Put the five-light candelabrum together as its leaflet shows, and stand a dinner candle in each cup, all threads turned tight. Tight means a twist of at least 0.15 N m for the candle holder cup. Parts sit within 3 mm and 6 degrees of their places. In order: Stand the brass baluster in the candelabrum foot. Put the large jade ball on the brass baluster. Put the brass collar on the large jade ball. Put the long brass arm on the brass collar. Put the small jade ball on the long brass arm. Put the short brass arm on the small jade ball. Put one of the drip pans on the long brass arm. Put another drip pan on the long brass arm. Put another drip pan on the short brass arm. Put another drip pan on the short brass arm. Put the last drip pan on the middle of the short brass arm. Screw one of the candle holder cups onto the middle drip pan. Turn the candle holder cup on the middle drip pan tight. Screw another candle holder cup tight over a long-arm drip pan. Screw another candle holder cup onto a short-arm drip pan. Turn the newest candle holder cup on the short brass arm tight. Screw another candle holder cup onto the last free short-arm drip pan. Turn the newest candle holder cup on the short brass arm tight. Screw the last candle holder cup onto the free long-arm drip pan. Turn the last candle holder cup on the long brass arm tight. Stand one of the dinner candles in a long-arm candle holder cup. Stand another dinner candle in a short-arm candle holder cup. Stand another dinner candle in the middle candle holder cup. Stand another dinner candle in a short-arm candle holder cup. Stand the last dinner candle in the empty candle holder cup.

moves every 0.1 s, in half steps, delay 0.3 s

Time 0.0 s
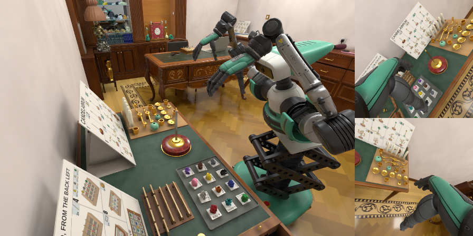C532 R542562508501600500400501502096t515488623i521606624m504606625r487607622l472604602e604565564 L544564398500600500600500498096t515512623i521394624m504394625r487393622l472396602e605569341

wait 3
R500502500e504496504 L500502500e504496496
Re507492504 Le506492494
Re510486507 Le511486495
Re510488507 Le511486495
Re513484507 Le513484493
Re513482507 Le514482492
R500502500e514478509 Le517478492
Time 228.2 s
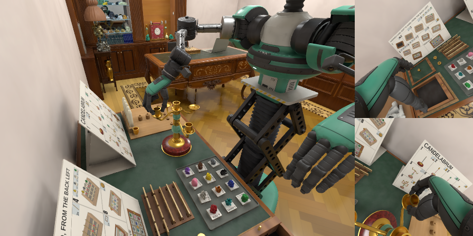C532 R480588405501600500414501449025t515527624i524568625m506568625r490542556l478541551e513523502 L564565310500600500592500539096t515512623i521394624m504394625r487393622l472396602e669532333

R500506503499418499500
R499502501499420499500
R499500499499418499500m500498499
R500498497499412499500e502566459
R499498499499402499500t499500500
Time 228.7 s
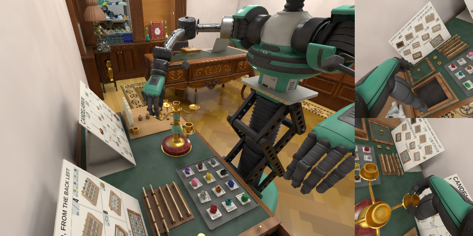C532 R480588406500600500476500403025t515528624i524567625m506568625r490542556l478541551e514526507 L564565310500600500592500539096t515512623i521394624m504394625r487393622l472396602e669532333

R499500501499394499500
R499496499500398500500m501500500
R500498497500408500500m501500500
R500496497499426501500m500501500
R501496499500458500500t500502499m499500500
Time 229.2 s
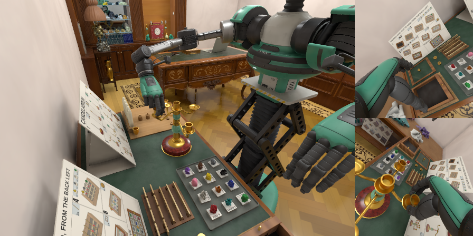C532 R479588406500600500556500417026t515527624i524567625m506567625r490542556l478541551e515536488 L564565310500600500592500539096t515512623i521394624m504394625r487393622l472396602e669532333

hold
Rt499504499
hold
R500498500501504501500t500500501i500497500m501498501r500498510l501498509
R497498503501516501500t501503499m501500500l501498508
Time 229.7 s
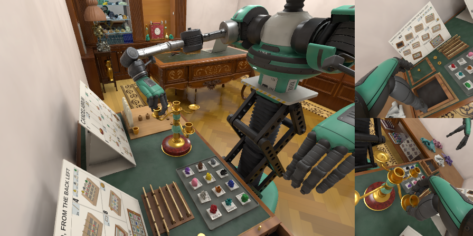C532 R479588406501600499580499440027t515526624i524567625m506567625r490542556l478541551e518534473 L564565310500600500592500539096t515512623i521394624m504394625r487393622l472396602e669532333

R493498504500538500500t501508498i499496499m500498499r500499506l501499505
R494498506500568500500t501513497i499495498m500496498r500501498l500501498
R497498506499590501500t501510498i499494498r500500497l501500497e485510626
R499498504500602503500i499492498m500495499r500500497l501500498
R500500503500606500500m500494498r500500497l500501498
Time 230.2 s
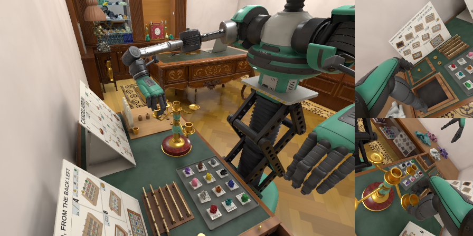C532 R479588406500600500562500422022t515529624i524566625m506567624r490541563l479540557e515536484 L564565310500600500592500539096t515512623i521394624m504394625r487393622l472396602e669532333

R501500501500602500500l500500498
R501500501499596501500r500500497l500500498e500468552
R501500501499592501500r500501497l500501498
R501498501499592501500e500484511
R500498500500592500500
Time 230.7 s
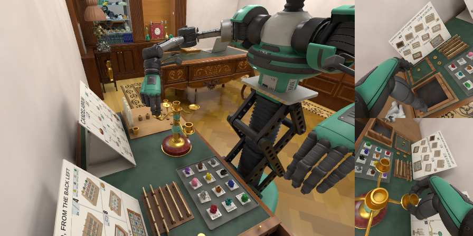C532 R479588406501600500480500402022t515529624i524566625m507566624r490541559l479540554e515533507 L564565310500600500592500539096t515512623i521394624m504394625r487393622l472396602e669532333

R500500500501598501500t501509498r499501499l500501499
R501500499501608501500
R500500497501618501500e494504422
R500498497500622500500
R500498497501622501500
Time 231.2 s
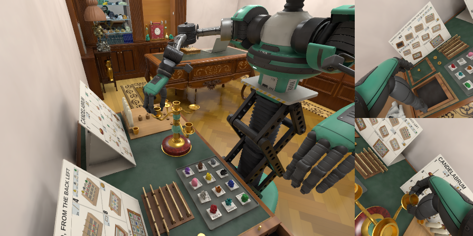C532 R480588406501600500414501449022t515529624i524566625m507566624r490542556l478542551e514532503 L564565310500600500592500539096t515512623i521394624m504394625r487393622l472396602e669532333

R500498497501622501500t502510497m499496499r500501499e516512384
R499498499501622501500
R499500499503622500500e536502379
R500500497501614499500e542488388
R500498497501594499500
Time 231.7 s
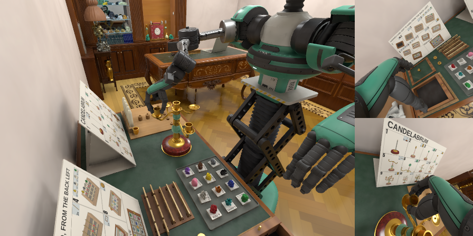C532 R479588405500600499414501550022t514528624i524564625m506565624r490543556l478542551e516534477 L564565310500600500592500539096t515512623i521394624m504394625r487393622l472396602e669532333

R499498499500578500500
R499500499500568500500
R501500499500548500500t505511498
R501498499500524500500
R500498500499506499500
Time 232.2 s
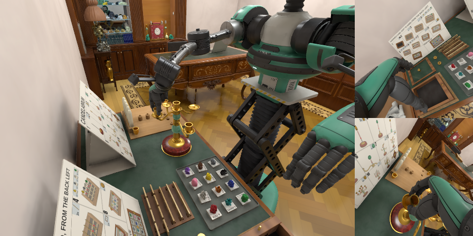C532 R479588405500600499476500597021t513528624i524564625m506566625r490543556l478542551e527533454 L564565310500600500592500539096t515512623i521394624m504394625r487393622l472396602e669532333

hold
R499500499t503508498
Ri498494498m501496499
Rt503507498
Rt502507499m500497499
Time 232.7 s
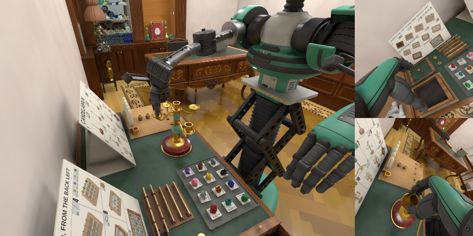C532 R479588405500600499487501599022t515529624i524565625m506566625r490543556l478542551e530533450 L564565310500600500592500539096t515512623i521394624m504394625r487393622l472396602e669532333

R499500499500492500500t501503499i500497499m500498499
R499500501500480500500t500499500i501500500m499500500e477496528
R499500501500454500500i501501500m500501500
R499500501499428499500t500498500i500502500m500502500
R500500500500410497500
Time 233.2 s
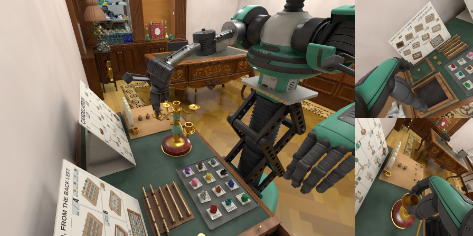C532 R479588405500600500481500598023t515528624i524566625m506567625r490543556l478542551e528533452 L564565310500600500592500539096t515512623i521394624m504394625r487393622l472396602e669532333

R501500501500396497500e454486600
R503500503500386500500m500499500
R503498503499380499500e465476614
R503498503499378499500
R501498501499378499500t500501500e485482609
